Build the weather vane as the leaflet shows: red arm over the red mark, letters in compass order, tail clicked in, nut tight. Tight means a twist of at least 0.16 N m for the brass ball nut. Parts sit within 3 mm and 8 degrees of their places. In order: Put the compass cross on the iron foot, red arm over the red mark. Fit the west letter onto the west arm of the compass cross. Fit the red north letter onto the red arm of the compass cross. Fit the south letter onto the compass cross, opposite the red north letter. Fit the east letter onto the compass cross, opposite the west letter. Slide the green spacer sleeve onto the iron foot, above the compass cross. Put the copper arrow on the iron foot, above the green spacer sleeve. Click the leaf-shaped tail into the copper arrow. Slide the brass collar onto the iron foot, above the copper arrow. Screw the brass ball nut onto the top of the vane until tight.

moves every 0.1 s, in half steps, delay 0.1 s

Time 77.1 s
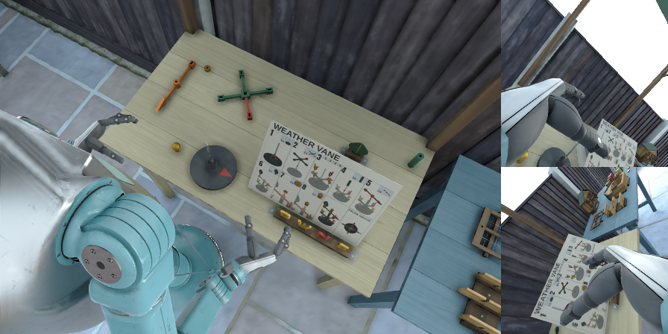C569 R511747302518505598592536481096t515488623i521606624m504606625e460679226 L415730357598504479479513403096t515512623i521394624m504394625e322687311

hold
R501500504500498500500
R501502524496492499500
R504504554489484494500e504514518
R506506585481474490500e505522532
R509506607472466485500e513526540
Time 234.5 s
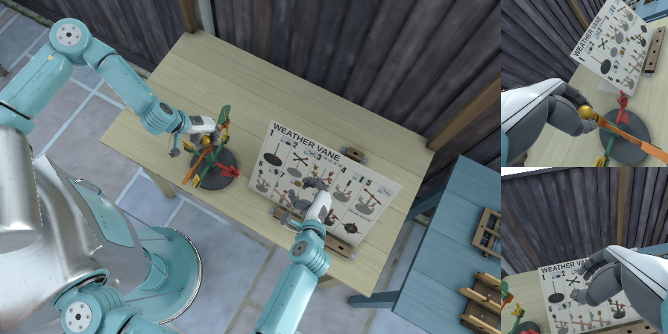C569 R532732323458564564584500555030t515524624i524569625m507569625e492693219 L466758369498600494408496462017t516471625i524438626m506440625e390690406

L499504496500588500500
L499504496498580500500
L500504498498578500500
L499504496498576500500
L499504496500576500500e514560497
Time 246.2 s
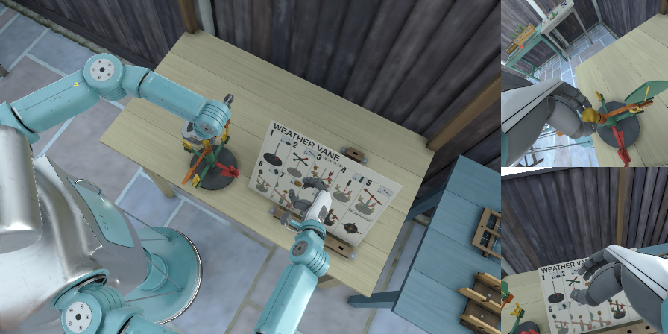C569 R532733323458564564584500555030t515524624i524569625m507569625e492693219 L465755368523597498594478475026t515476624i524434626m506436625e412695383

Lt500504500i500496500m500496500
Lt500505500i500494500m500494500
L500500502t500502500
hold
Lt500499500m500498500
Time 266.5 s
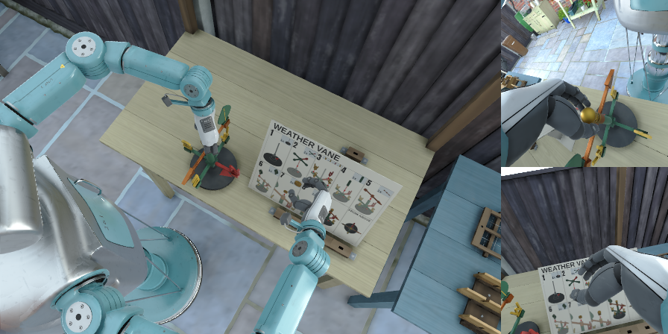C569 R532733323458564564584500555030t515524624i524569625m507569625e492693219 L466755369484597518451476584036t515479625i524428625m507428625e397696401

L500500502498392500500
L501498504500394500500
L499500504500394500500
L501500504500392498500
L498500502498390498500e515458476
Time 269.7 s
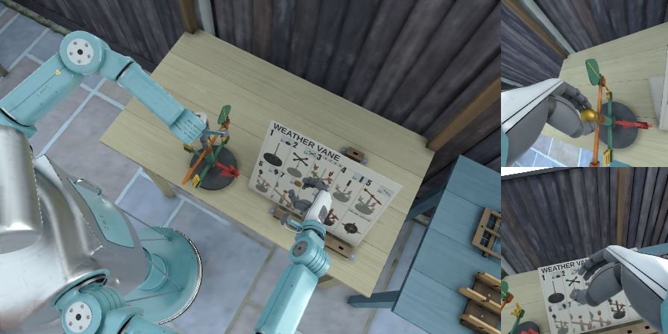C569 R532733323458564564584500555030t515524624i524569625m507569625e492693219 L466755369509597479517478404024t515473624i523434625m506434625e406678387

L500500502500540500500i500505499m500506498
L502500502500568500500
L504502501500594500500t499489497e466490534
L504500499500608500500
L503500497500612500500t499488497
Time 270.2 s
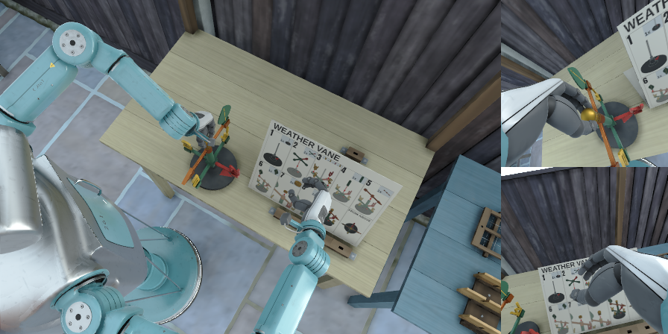C569 R532733323458564564584500555030t515524624i524569625m507569625e492693219 L466755369496597477463477410023t516473624i524435625m506435625e401677392

L503500497500612500500t499487496i499505498m500507497e460514541
L503500497500612500500
L503500497500612500500
L501500496500610500500e479532525
L501500496500606500500
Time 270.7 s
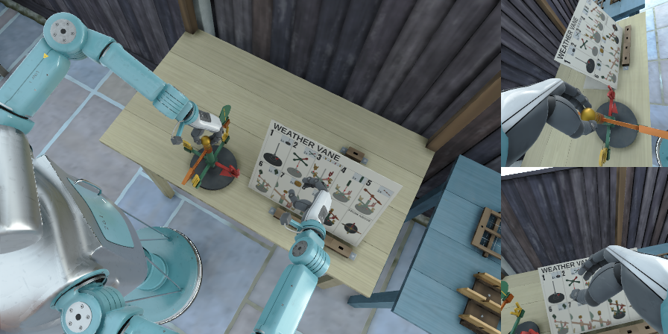C569 R532733323458564564584500555030t515524624i524569625m507569625e492693219 L466755369478597491404477483023t516472624i524435625m507435625e392681402

L501500496500604500500
L499500496500606500500
L499500496500610500500e522540489
L499500496500612500500
L497500497500614500500
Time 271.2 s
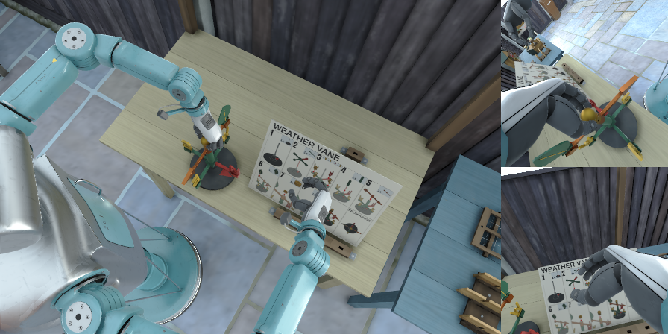C569 R532733323458564564584500554030t515524624i524569625m507569625e492693219 L466755368480597513431477569023t516472624i524434625m507435625e393692404

L497500497500614500500
L495500497500614500500e549514453
L496500499500614500500
L496500499502614500500
L496500501502612500500
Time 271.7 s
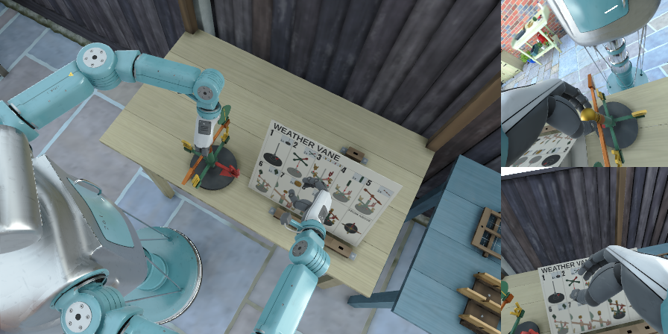C569 R532733323458564564584500554030t515524624i524569625m507569625e492693219 L466755368500597523523478595023t516472624i524435625m507435625e405698393

L496500501502612500500e535492454
L497500503502614500500
L497500503502614500500
L497500503502614502500e510484481
L497500505502614502500
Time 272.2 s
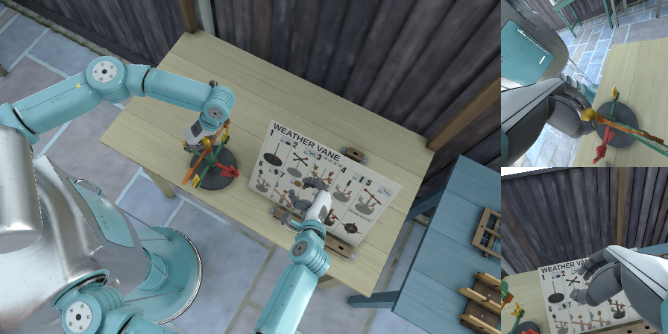C569 R532733323458564564584500555030t515524624i524569625m507569625e492693219 L466756368520597511592477531023t518473624i524434625m507435625e413698383

L499500504502594502500t495487497
L499498504500550500500
L498498502500516500500
Lt492487497
hold
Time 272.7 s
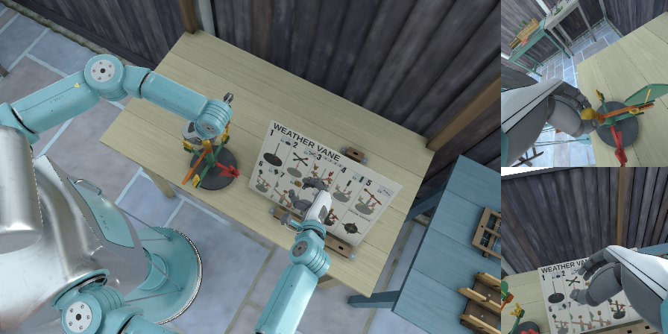C569 R532733323458564564584500555030t515524624i524569625m507569625e492693219 L465756368523597500595477480022t520472624i524434625m506436625e413695383

hold
Lt491488496
Lt495493498i500503499m500503499
Lt500499500i500501500m500501500
Lt501501500i500499500m500499500
Lt500501500i500498500m500498500
Lt499502500i500497500
Lt499502500i500497500m500498500
Lt498508500i500492501m500492500
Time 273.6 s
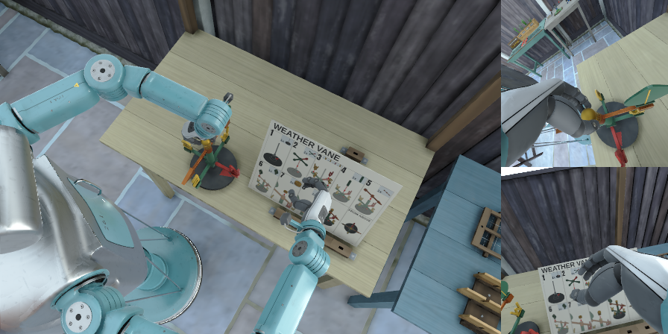C569 R532733323458564564584500555030t515524624i524569625m507569625e492693219 L465755369523597500595477480027t520475625i524432625m506433625e413695383

Lt497511500i500489501m500488500
Lt497509500i500492500
Lt497505500
hold
hold
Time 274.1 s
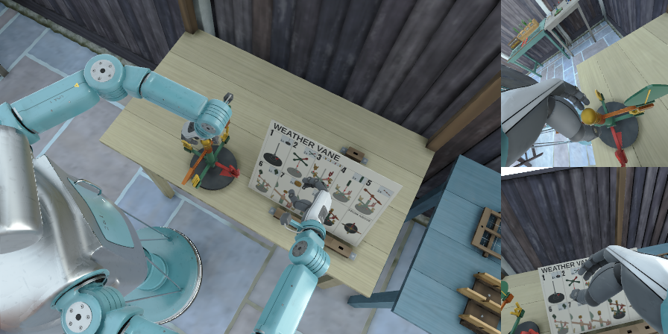C569 R532733323458564564584500555030t515524624i524569625m507569625e492693219 L465755369523597500595478480049t516486625i524421625m506421625e413695383

L500500500500494500500
L500500500500484500500
L502500498500460500500
L502500498502424500500e501508496
L501500496500398500500
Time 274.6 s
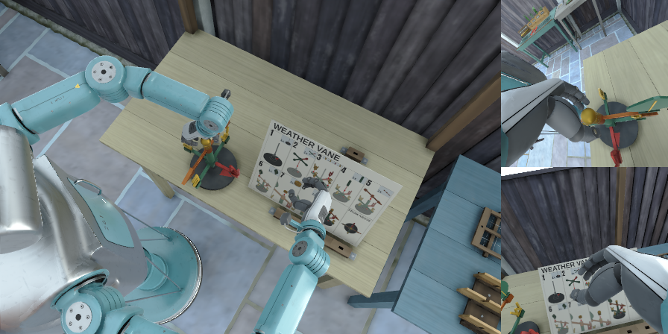C569 R532733323458564564584500555030t515524624i524569625m507569625e492693219 L465755368522597505597478500050t515486625i524421625m506421625e413696382

L503500495500390500500e494508510
L503502497500388500500
L504500499500388500500
L504500499500388500500e468504544
L504500499500388500500
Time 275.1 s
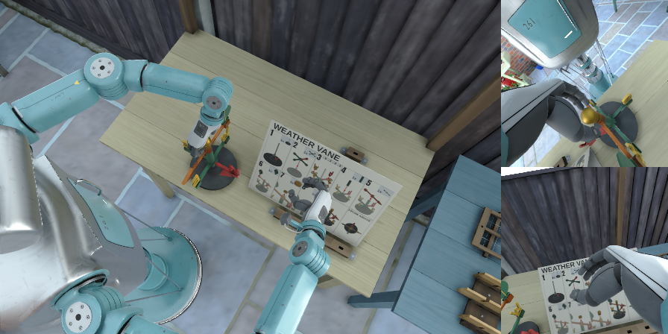C569 R532733323458564564584500555030t515524624i524569625m507569625e492693219 L466756368508597522552477582050t515486625i524421625m506421625e411699386

L504500499500388500500e451496556
L502500502500388498500
L503500503500388498500e446482553
L503498503498388500500
L503500503498388500500e460464531
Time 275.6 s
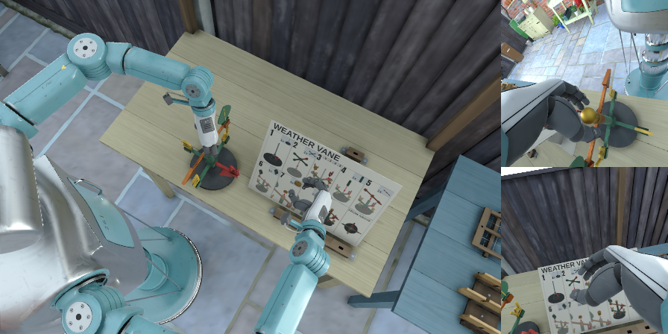C569 R532733323458564564584500555030t515524624i524569625m507569625e492693219 L466756369486597519458477587050t515486625i524421625m506421625e399697400

L503500503500390500500
L500500502500392498500
L500500502498396498500
L500498502498396498500e494452493
L499500504500394500500
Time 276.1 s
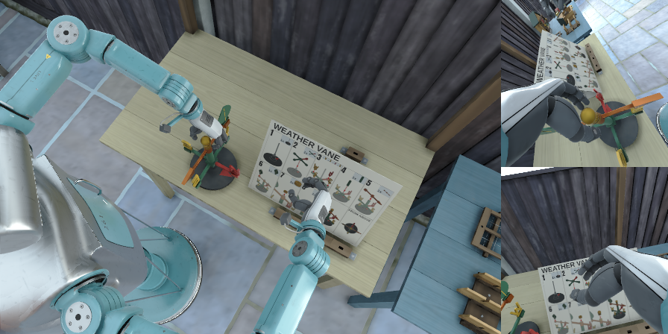C569 R532733323458564564584500555030t515524624i524569625m507569625e492693219 L466756369477597499404477515050t515486625i524421625m506421625e391686404

L499500504500392500500e519458473
L498498502500390500500
L498498502500396498500
L498502502500432498500
L500500502500472500500
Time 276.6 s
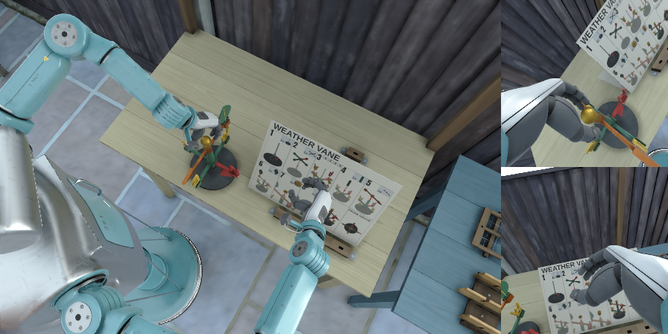C569 R532733323458564564584500555030t515524624i524569625m507569625e492693219 L466755369488597481430478432050t515486625i524421625m506421625e395677398

hold
hold
hold
R482506512505498503500t500493500i500506500m500507500 L500480498e497486497
R459510527510496506500t500490500i500510500m500510500 L500460500e489474498
R437514540516494507500 L498450502496500493500e477476509
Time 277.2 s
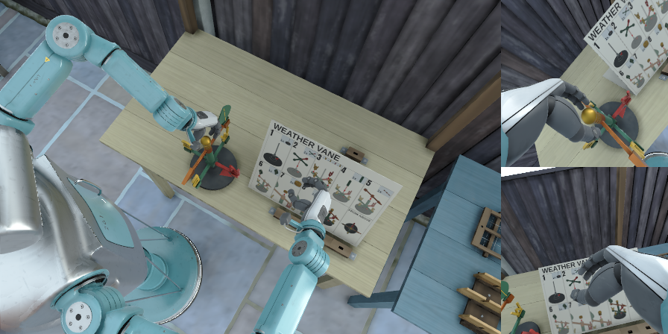C569 R531733324457563565584500555033t515523624i524571625m507571625e492693219 L466754369489597480435478428050t515486625i524421625m506421625e396676397

R426514547518494508500 L495454507491498486500e464482522
R419518552519492510500 L488462521485498479500e443492539
R416516555519492512500 L482466532482498471500e425498549
R415516553519492512500 L480472541481498467500e414514555
R415512553519492512500 L479478543481498467500e411522552
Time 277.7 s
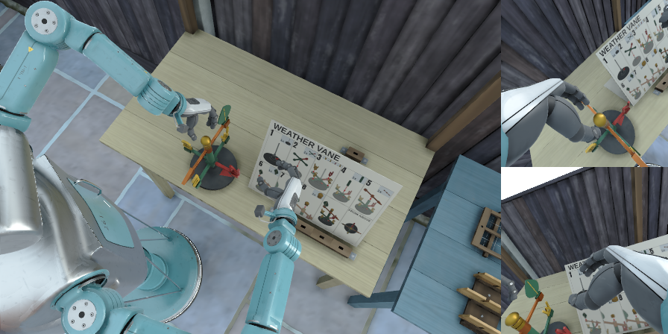C569 R511737337448549570580498560050t515514624i524579625m507579625e493699222 L464743372504596471432481429050t515486625i524421625m506421625e384672404

R415514553517490513500 L479482545481498467500
R418514555515490513500 L481484547481498467500
R418516555513492514500 L483486547481500467500
R418520555513492514500 L483486547481500467500
R422528554513492514500 L485486546481502467500
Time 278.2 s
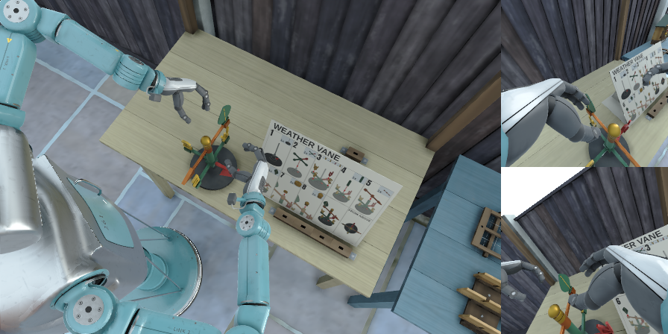C569 R489740351438532572575498566050t515514624i524579625m507579625e495710230 L460737383532584456429490430050t515486625i524421625m506421625e361680415

R427536552511492514500 L487486544483502467500
R444540543509492512500 L490488539486502472500
R462536531506494509500 L492490530487502478500
R481524516 L497494515
R495508505502500502500 L499498504497500497500
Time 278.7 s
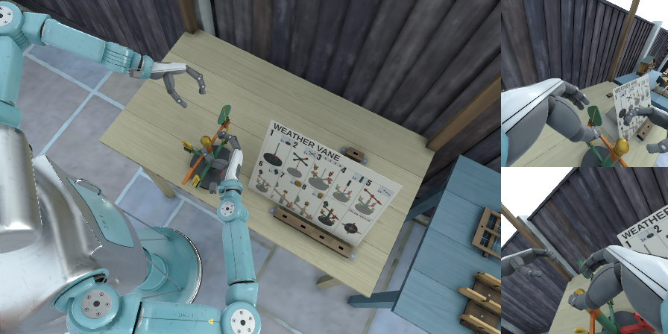C569 R472748363430518569571500571050t515514624i524579625m507579625e491729241 L458733394551566444426500432050t515486625i524421625m506421625e345690418

hold
hold
hold
R495508505t500505500i500495500m500495500
R490514510
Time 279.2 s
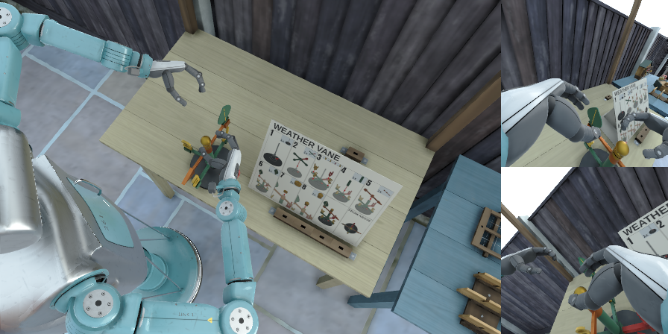C569 R471749363430517570571500571050t515514624i524579625m507579625e490731242 L458733394552564444426500432050t515486625i524421625m506421625e344690418

R488518511t500505500i500495500m500495500
R488518511t500503500i500499500m500499500
R490518510t500512499i499495500m499495499
R490518510t499500500i500500501m500499500
R490518510t500507499i500496500m500495499
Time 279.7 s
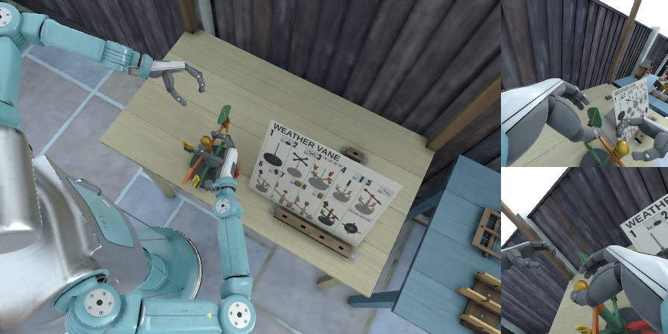C569 R468754366430517570571500571033t515525624i523572625m506572625e489735245 L458733394552564444426500432050t515486625i524421625m506421625e344690418

R490516510t500495501i500501500m500502501
R493510508
Ri500502500
Rt500498500
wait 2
Rt500506500i500495500m500495500
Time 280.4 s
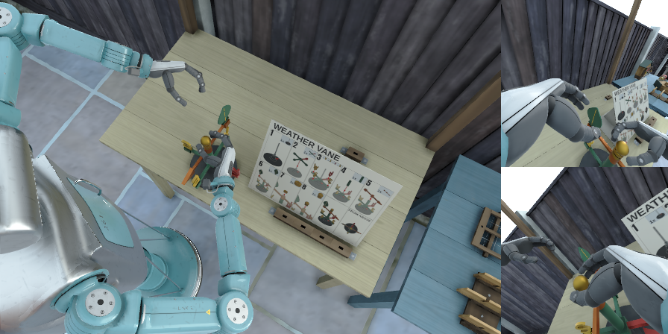C569 R466756368430517570571500571038t515520625i524573625m506573626e487738247 L458733394552564444426500432050t515486625i524421625m506421625e344690418

hold
Ri500495500m500494500
Rt500500499i500495500m500494500
Rt500499500i500495500m500494500
Ri500495500m500494500
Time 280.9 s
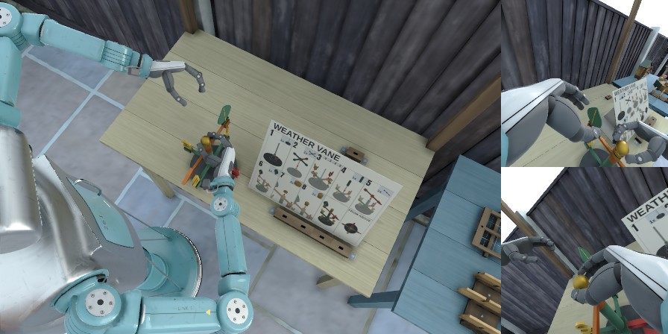C569 R466756368430517570571500571027t515524624i524566625m506566626e487738247 L458733394552564444426500432050t515486625i524421625m506421625e344690418

Ri500495500m500500499
Rt500507499i500497499m500496498
R498500498t502521494i499492497m500490495
Rt502526492i498489496m499487495
hold
Ri498488496m499486495
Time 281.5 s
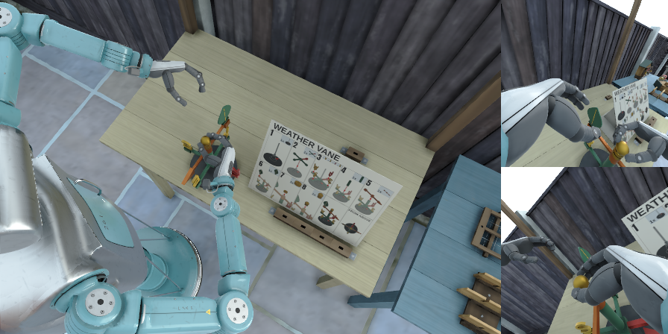C569 R466756368430517570571500571022t516527624i524563625m506564625e487738247 L458733394552564444426500432050t515486625i524421625m506421625e344690418

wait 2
R500500498500504500500
R498500498500516500500
R495500497500526500500
R495500497500528500500t502527491i498486496m500485494
R495500497500528500500t502524492i498487495m500485493
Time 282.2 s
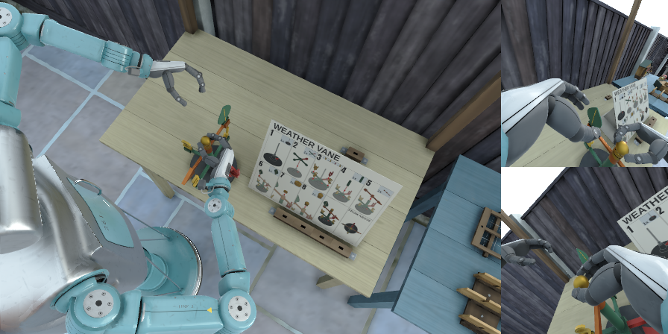C569 R466756368438517576577500563022t515527624i524563625m506564626e489734247 L458733394552564444426500432050t515486625i524421625m506421625e344690418

R495500497500530500500t502522493i498487496m500486494
R496500499500530500500t502525491i497485494m499484492
R497500497500530498500t502528490i497484494m499482492
R497500497500530498500t502531488i497482493m498481490
R497500497500530500500
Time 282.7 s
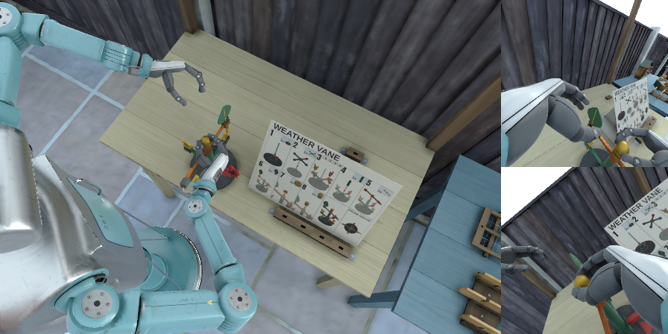C569 R466756368459518589591500542021t516528624i524563625m507564626e490733251 L458733394552564444426500432050t515486625i524421625m506421625e344690418

R497500495500530500500
R497502495500532500500m501480490
R499504496500526500500
R501502496
hold
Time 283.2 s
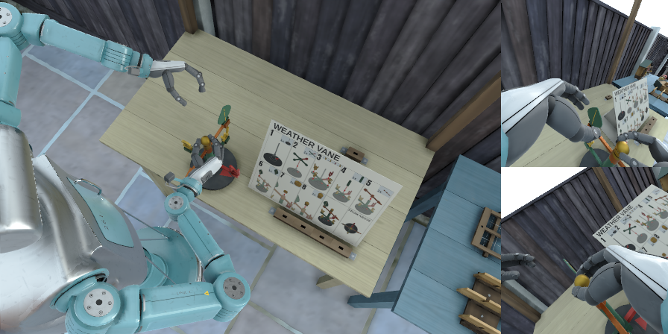C569 R465756368482518597598500518020t518529623i525563625m508564626e485740257 L458733394552564444426500432050t515486625i524421625m506421625e344690418

hold
Rt499515495i497491497m498490495
Rt500501500i499500500m500499500
Rt500499500i500501500m500501500
Rt500499500i501501500m501501500
Rt500499499i500501499m500502499
Rt500498499i500502499m500502499
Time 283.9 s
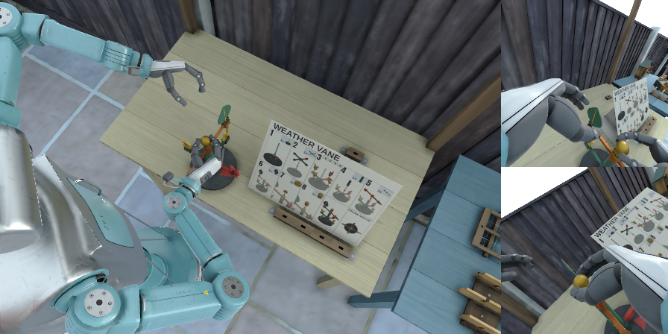C569 R466757368484518597599500516025t518526624i526565626m508566627e485740257 L458733394552564444426500432050t515486625i524421625m506421625e344690418

Rt498492500i500509500m499509499
Rt497485501i499515500m499513499
Rt498483501i499517500m499516499
Rt498484500i499516500m499515499
Rt499492500i499510500m499510500
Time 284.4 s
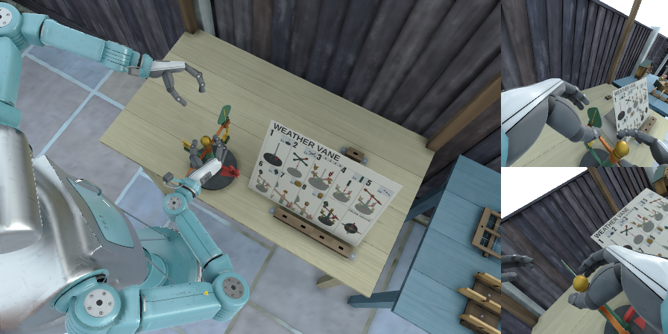C569 R466756367484518597599500516052t516512624i525579625m507580625e485740257 L458733394552564444426500432050t515486625i524421625m506421625e344690418

hold
hold
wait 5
R500496492
R504488479
R507484464e514484468
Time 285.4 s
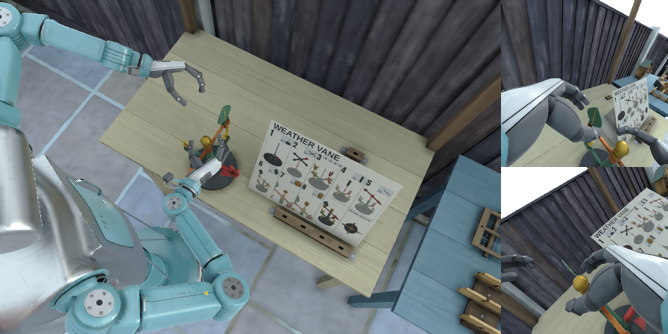C569 R466756367484518597599500516070t515504624i524589625m506590625e485740256 L458733394552564444426500432050t515486625i524421625m506421625e344690418

R506480454e516480460
R508482443e513480446
R512484430e510480430
R512486422e505478419
R513488417e500474416
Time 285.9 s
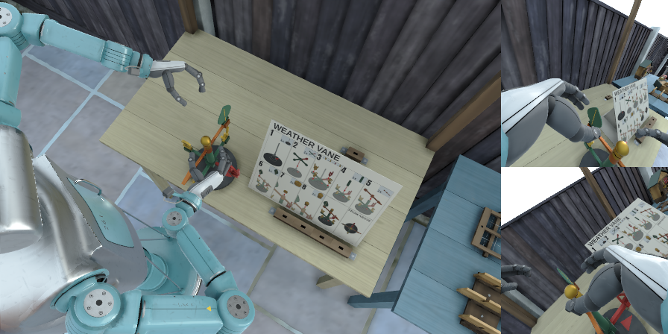C569 R468752354484518597599500516070t515504624i524589625m506590625e488735244 L458733394552564444426500432050t515486625i524421625m506421625e344690418

R511488426e497472421
R509490437e494474432
R507494458e494480452
R504498481
hold
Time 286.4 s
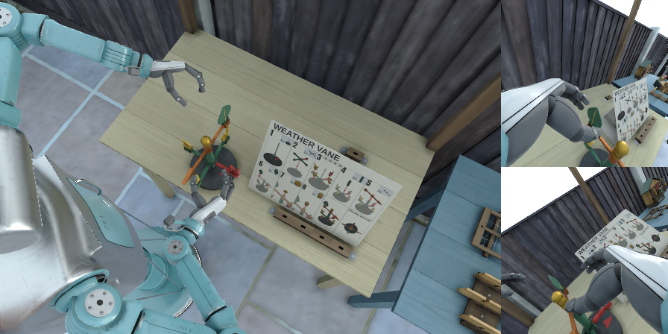C569 R471749336484518597599500516070t515504624i524589625m506590625e488729225 L458733394552564444426500432050t515486625i524421625m506421625e344690418

hold
hold
hold
hold
R500500500
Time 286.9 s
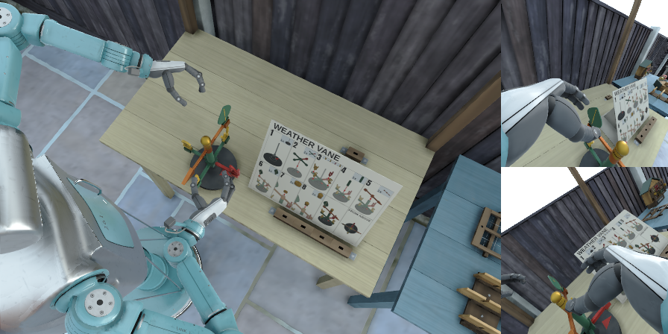C569 R471749335484518597599500516070t515504624i524589625m506590625e488729224 L458733394552564444426500432050t515486625i524421625m506421625e344691418

hold
hold
hold
hold
hold
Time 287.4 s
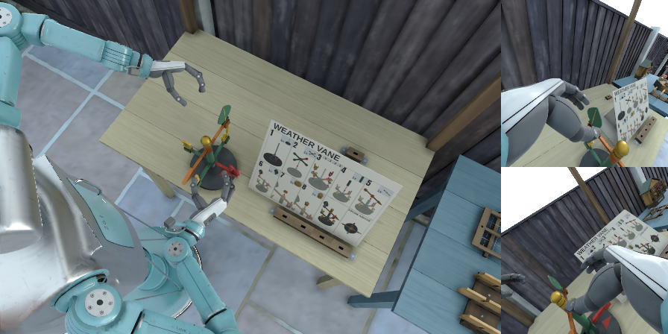C569 R471749335484518597599500516070t515504624i524589625m506590625e488729224 L458733394552564444426500432050t515486625i524421625m506421625e344690418

done
